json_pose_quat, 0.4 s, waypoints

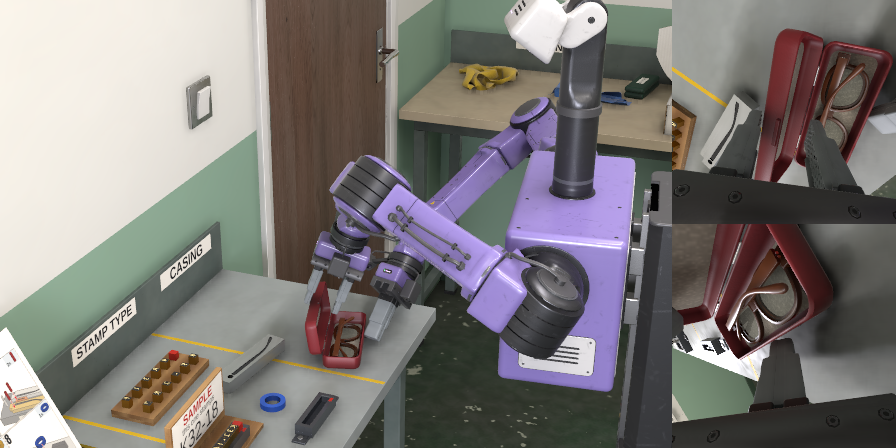R 394 -157 20, 25 68 -69, -24 -65 -72, 0. L 482 -124 94, 34 6 -94, -92 -16 -35, 44. Base. Camera -28 1593 1074, 25 -87 -42, -96 -27 -1
{"right": {"position": [0.394, -0.157, 0.020], "rotation": [0.386, -0.906, 0.163, -0.069], "gripper": 0.000}, "left": {"position": [0.482, -0.124, 0.094], "rotation": [0.134, -0.753, 0.634, -0.115], "gripper": 0.044}, "base": [0.000, 0.000, 0.000]}

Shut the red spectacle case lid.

{"right": {"position": [0.396, -0.157, 0.020], "rotation": [0.386, -0.905, 0.162, -0.070]}, "left": {"position": [0.426, -0.134, 0.088], "rotation": [0.019, -0.762, 0.647, -0.016], "gripper": 0.042}}
